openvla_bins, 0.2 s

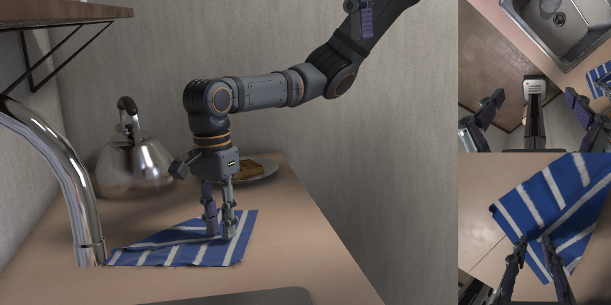R -15 130 919, 9 96 25, -76 -10 65, 28. L 172 -102 455, 9 96 26, -76 -11 64, 106. Camera 394, -8 -96 -26

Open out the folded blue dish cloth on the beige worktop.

128 131 129 128 128 128 67 128 128 128 128 128 128 255
